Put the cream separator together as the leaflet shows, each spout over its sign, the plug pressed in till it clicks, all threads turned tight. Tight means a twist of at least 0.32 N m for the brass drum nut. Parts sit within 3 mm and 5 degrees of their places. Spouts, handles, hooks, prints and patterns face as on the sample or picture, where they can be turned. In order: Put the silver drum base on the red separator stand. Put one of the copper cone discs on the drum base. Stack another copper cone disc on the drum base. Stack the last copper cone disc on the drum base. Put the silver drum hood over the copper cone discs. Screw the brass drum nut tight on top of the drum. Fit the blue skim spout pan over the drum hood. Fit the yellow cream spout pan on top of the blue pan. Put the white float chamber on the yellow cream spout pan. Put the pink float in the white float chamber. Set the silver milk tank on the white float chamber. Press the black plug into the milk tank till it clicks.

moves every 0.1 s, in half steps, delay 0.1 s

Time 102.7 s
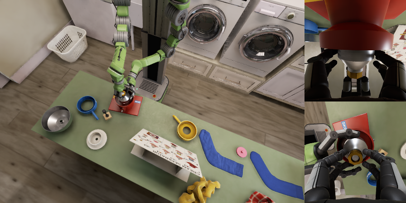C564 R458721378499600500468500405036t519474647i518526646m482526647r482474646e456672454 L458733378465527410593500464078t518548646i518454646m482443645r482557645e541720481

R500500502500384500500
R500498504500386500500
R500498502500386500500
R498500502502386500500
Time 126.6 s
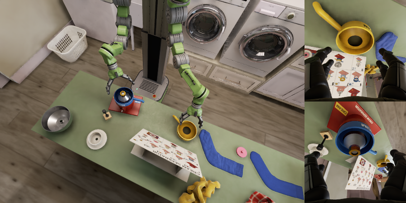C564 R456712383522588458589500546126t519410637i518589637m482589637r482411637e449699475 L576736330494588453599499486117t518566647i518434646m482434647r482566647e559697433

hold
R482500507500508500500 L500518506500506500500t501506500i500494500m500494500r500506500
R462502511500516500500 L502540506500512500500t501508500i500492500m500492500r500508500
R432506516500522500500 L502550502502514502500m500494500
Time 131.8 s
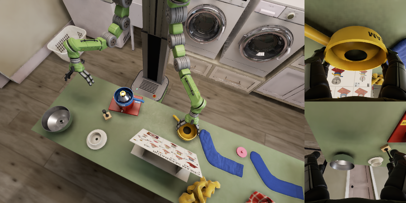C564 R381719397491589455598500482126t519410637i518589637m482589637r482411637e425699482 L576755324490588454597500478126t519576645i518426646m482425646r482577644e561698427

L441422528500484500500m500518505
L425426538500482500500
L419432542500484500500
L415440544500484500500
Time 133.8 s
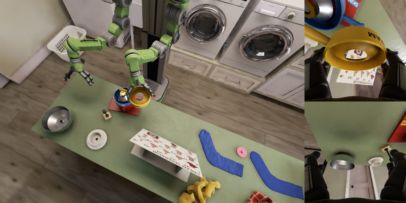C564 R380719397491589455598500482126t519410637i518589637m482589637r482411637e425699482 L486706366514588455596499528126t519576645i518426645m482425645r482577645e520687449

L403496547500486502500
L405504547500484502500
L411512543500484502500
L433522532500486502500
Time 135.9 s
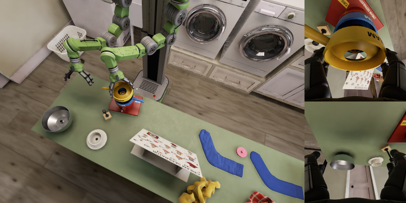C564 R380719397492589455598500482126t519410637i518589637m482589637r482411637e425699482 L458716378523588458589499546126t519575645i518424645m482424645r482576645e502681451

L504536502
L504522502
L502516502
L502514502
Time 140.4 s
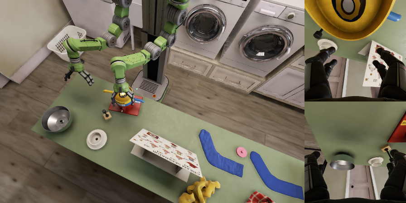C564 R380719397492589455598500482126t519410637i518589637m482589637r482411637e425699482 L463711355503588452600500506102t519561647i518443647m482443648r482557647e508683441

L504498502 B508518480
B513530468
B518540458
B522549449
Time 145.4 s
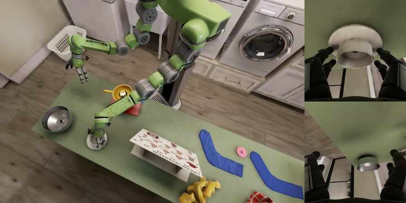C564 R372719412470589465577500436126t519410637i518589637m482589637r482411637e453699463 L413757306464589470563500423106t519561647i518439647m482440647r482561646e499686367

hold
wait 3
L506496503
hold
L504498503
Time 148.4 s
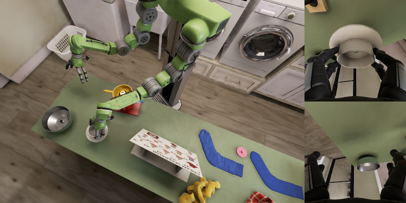C564 R372719412471589465577500436126t519410637i518589637m482589637r482411637e453699463 L420730316458588479544500410080t519549647i518454647m482454647r482549646e510689373

L548430570502528499500
L550436573502528499500
L552440577502526499500
L553444580501526497500
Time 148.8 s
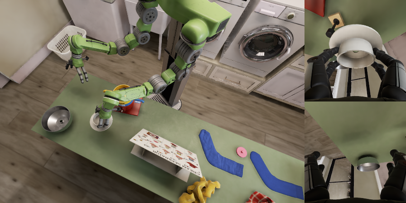C564 R372719412471589465577500436126t519410637i518589637m482589637r482411637e452699463 L430716331454588487526499403080t519549647i518454647m482454647r482549646e518690379

L554450582501526497500
L556460586504526498500
L558470589504526498500
L559480591502526499500
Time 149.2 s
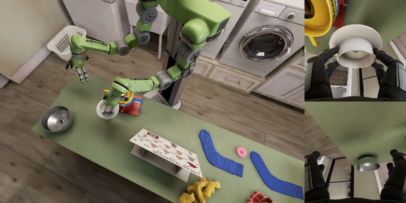C564 R372719412471589465577500436126t519410637i518589637m482589637r482411637e452699463 L441705348453588495508499400080t519549647i518454647m482454647r482549646e527690387

L560490593502528499500
L559500591502528499500
L558512589501530497500
L546522571501528497500
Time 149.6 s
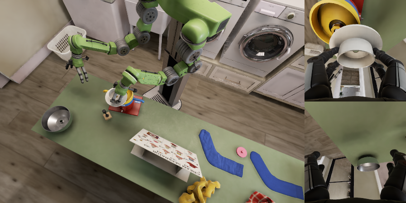C564 R372719412471589465577500436126t519410637i518589637m482589637r482411637e452699463 L453703367452588504489499401080t519549647i518454647m482454647r482549646e539691396

L529530543504524498500
L513526520504514498500
L506514508502506499500
hold
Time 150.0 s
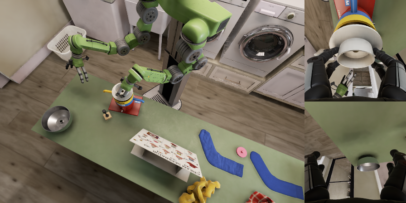C564 R372719412470589465577500436126t519410637i518589637m482589637r482411637e452699463 L460708378454588512473499404080t519549647i518454647m482454647r482549646e546694400

hold
L503498501
L501504502
L496514502501500497500
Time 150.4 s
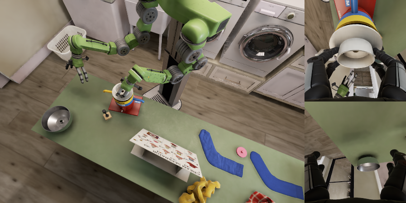C564 R372719412470589465577500436126t519410637i518589637m482589637r482411637e452699463 L460708378455588513472500404080t519549647i518454647m482454647r482549646e546694400

L496520502
L499518503499500498500
L503514501
L504512503
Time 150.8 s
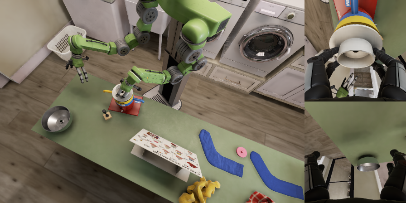C564 R372719412470589465577500436126t519410637i518589637m482589637r482411637e452699463 L459712378456589513472500404080t519549647i518454647m482454647r482549646e546696400

L504510503
hold
hold
L502498499
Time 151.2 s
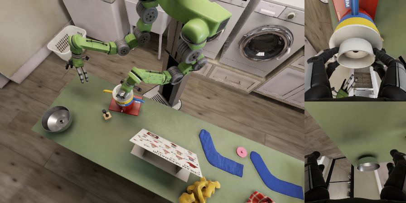C564 R372719412470589465577500436126t519410637i518589637m482589637r482411637e452699463 L459714378456589513472500404080t519549647i518454647m482454647r482549646e546697401

hold
Lt500497500i500508500m500508500r500490500
Lt500499500i500500501m500500501r500500501
Lt500501500i500499500m500499500r500501500
Lt500502500i500499500m500499500r500501500
Lt500503500i500498500m500498500r500502500
Lt500503500i500497500m500497500r500502500
Lt500508500i500490500m500490500r500508500
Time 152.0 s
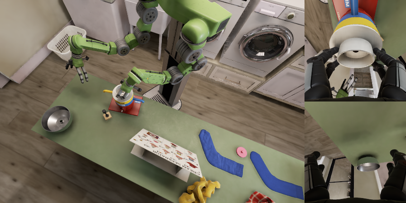C564 R372719412470589465577500436126t519410637i518589637m482589637r482411637e452699463 L459714378456589513472500404084t519552647i518451647m482452647r482551647e546697401

Lt500509500i500489500m500488500r500510500
Lm500491499
Lt500503499m500495499r500504500
hold
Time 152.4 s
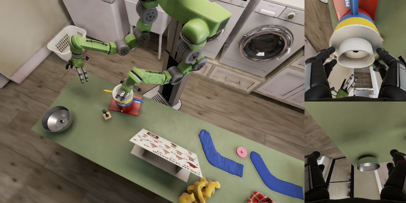C564 R372719412470589465577500436126t519410637i518589637m482589637r482411637e452699463 L459714378456589513472500404104t519561647i518441647m482441647r482560647e546697401

hold
hold
hold
L504492500
L509478500
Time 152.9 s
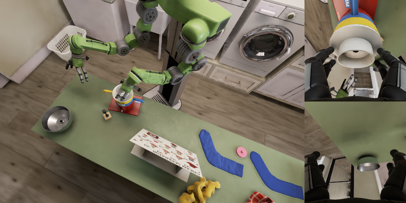C564 R372719412470589465577500436126t519410637i518589637m482589637r482411637e452699463 L459714378456589513472500404105t519561646i518440647m482439647r482561647e546697401

L511462499
L512452498
L512452498
L512462498
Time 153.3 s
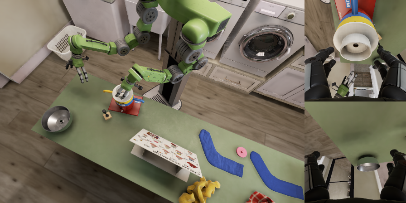C564 R372719412470589465577500436126t519410637i518589637m482589637r482411637e452699463 L461706378456589512472500404105t519561646i518440647m482439647r482561647e546693400

L508476498
hold
hold
hold
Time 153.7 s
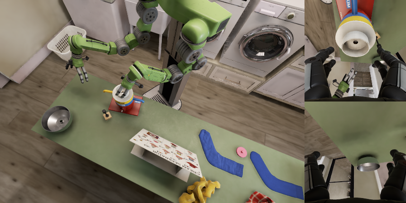C564 R372719412470589465577500436126t519410637i518589637m482589637r482411637e452699463 L462702377456589513473500404105t519561646i518440647m482439647r482561647e545691399

hold
hold
hold
L503500501
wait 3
L503498496500492500500t500491500i500504499m500506500r500495500
L504498487500482500500t500485500i500509499m500511500r500490500
L507496465500470500500i500511500m500512500r500489500
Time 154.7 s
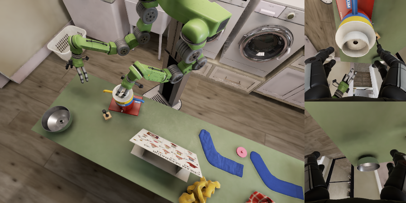C564 R372719412470589465577500436126t519410637i518589637m482589637r482411637e452699463 L462702377456589512474500403103t519560647i518441647m482440647r482560647e545691399

L511492440500464500500i500512500m500512500r500489500
L519490416499462498500i500512500m500512500r500489500
L526492403499462498500t500498500i500512500m500512500r500489500
L534492396499464498500t500496500i500512500m500512500r500488500
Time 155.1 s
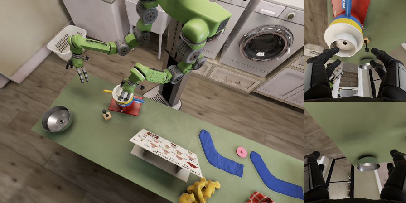C564 R372719412470589465577500436126t519410637i518589637m482589637r482411637e452699463 L464701365455589501498500400076t519547646i518454647m482455647r482547647e544691398

L543494396500466496500t500493500i500512500m500512500r500488500
L552498401500466496500t500492500i500512500m500512500r500488500
L559502406498468496500t500489500i500511500m500510500r500488500
L566504411500468496500t500488500i500505500m500505500r500495500
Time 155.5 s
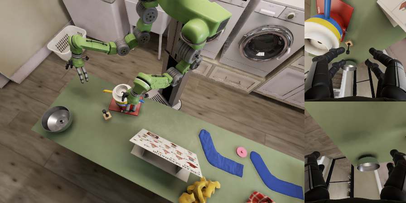C564 R372719412470589465577500436126t519410637i518589637m482589637r482411637e452699463 L472700343458590491523501403056t519540646i518468647m482469647r482533647e543689392

L575508418500468496500t500488500i500504500m500504500r500495500
L584512427500468496500t500498500i500505499m500505499r500495499
L590514435502468495500t500496498i500511497m500511497r500488497
L595516444502468495500t500499500i500501500m500501500r500499500
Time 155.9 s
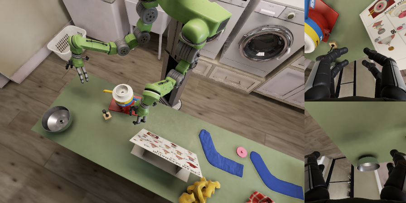C564 R372719412470589465577500436126t519410637i518589637m482589637r482411637e452699463 L487702325464592483545501411036t519527647i518475647m482476646r482526647e546689388

L598520451502470495500t500494499i500504499m500504499r500496499
L602522458503470494500t500500501i500495501m500495501r500505501
L604522461503470494500t500499501i500496501m500496501
L605522468502470495500
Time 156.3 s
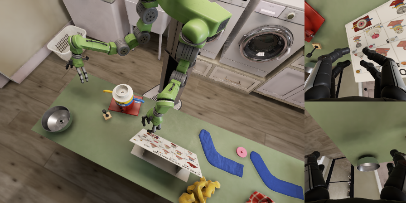C564 R372719412470589465577500436126t519410637i518589637m482589637r482411637e452699463 L508706314471593478563501423028t519524646i518480645m482480645r482521646e550689388

L605524472502470495500
L607524476503470496500
L608524477503470496500
L609524479503470496500
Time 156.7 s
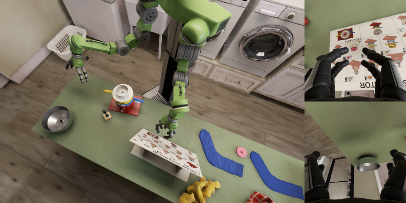C564 R372719412470589465577500436126t519410637i518589637m482589637r482411637e452699463 L530711307479594475579501438033t519525647i518476646m482476646r482524646e555691388

L607524480503470496500
L608524482503470496500
L610524485501468497500
L611524487499468498500
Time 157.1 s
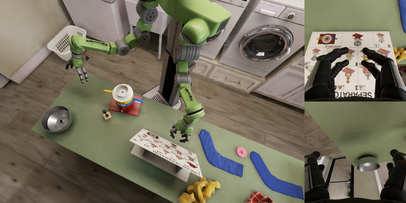C564 R372719412470589465577500436126t519410637i518589637m482589637r482411637e452699463 L553717302486595473590501457033t519525647i518476646m482476646r482524646e559693387

L609522488499466498500
L609520488499466498500
L609520488499464498500
L609520488497464499500
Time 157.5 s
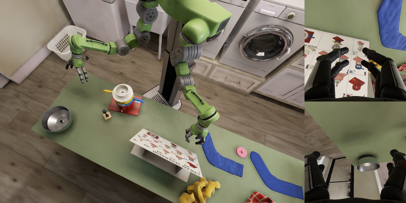C564 R372719412470589465577500436126t519410637i518589637m482589637r482411637e452699463 L576722299493595471598501480033t519525647i518476646m482476646r482524646e563695385

L609518488497462499500
L608518491496462497500
L605516490495460498500
L601514490494460497500
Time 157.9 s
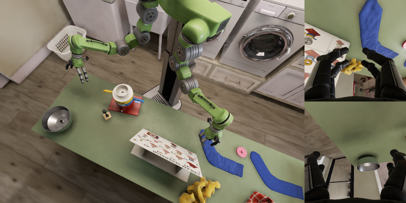C564 R372719411470589465577500436126t519410637i518589637m482589637r482411637e452699463 L599726297501595469600501506033t519525647i518476646m482476646r482524646e569696381

L599512491494462497500
L595514491494462497500
L592514490494460497500
L589512489493460495500
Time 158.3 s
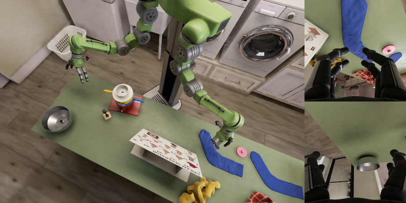C564 R372719411470589465577500436126t519410637i518589637m482589637r482411637e452699463 L621730294511594468594501534033t519525647i518476646m482476646r482524646e576697377

L586512491493462495500
L583514490493462495500
L581514491493462495500
L577514491492462493500
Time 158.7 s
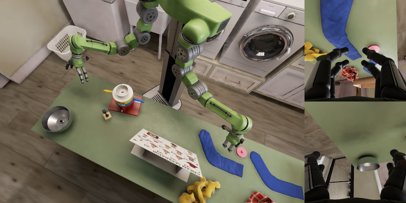C564 R372719411470589465577500436126t519410637i518589637m482589637r482411637e452699463 L640733292522592469581500559033t519525647i518476646m482476646r482524646e583696372

L574516491494462492500
L570518488495462494500
L567522490495460494500
L562526490496460493500
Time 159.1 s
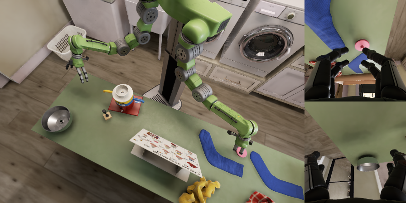C564 R372719411470589465577500436126t519410637i518589637m482589637r482411637e452699463 L656737290534590473562500579033t519525647i518476646m482476646r482524646e589694367

L555530489497464495500
L539530489497472495500
L523528492498480496500
L509516495
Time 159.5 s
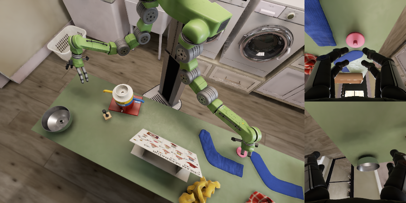C564 R372719411470589465577500436126t519410637i518589637m482589637r482411637e452699463 L669743289542589482540500592033t519525647i518476646m482476646r482524646e594691361

hold
hold
hold
hold
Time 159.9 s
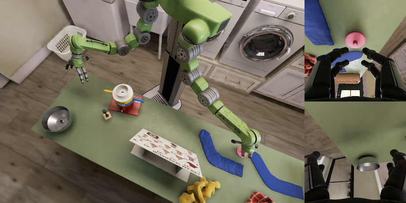C564 R372719411470589465577500436126t519410637i518589637m482589637r482411637e452699463 L670746288544588483536500593033t519525647i518476646m482476646r482524646e595691359

hold
hold
L499498503
hold
L499498503
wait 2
L509516500
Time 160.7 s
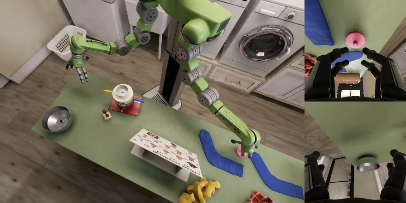C564 R372719411470589465577500436126t519410637i518589637m482589637r482411637e452699463 L669746288544588483536500593033t519525647i518476646m482476646r482524646e595691359

L519536497
L522542495498498501500
L521536493
L516528496
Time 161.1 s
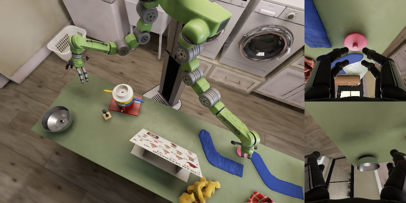C564 R372719411470589465577500436126t519410637i518589637m482589637r482411637e452699463 L672752287544589484535500594033t519525647i518476646m482476646r482524646e597690357

L511518499
L505508502
hold
hold
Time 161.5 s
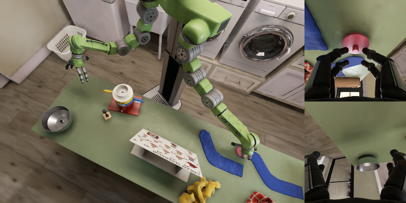C564 R372719411470589465577500436126t519410637i518589637m482589637r482411637e452699463 L675757286543589483535500594033t519525647i518476646m482476646r482524646e599689355

hold
Lt500497500i500503500m500502500r500498500
Lt500491500i500508500m500508500r500493500
L499498503t500487500i500512500m500512500r500489500
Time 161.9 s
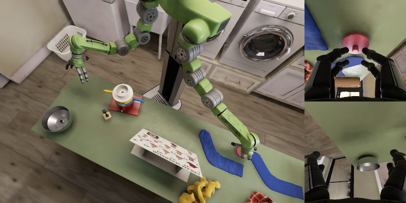C564 R372719411470589465577500436126t519410637i518589637m482589637r482411637e452699463 L675757286544588483535500594030t519523647i518477647m482477646r482524646e599689355

Lt500489500i500512500m500512500r500489500
Li500505500m500505500r500494500
Lt500500499i500500499m500504500r500496500
Lt500496498i500506498m500503499r500498499
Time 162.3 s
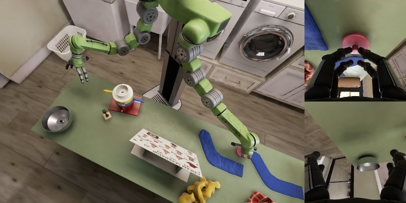C564 R372719411470589465577500436126t519410637i518589637m482589637r482411637e452699463 L675756286544588483535501594013t519513648i518485648m482488647r482513646e599689356

Lt500492497i500511496m500508497r500494497
Lt500489496i500516494m500511495r500490495
Lt500489496i500516494m500510495r500490496
L499494503
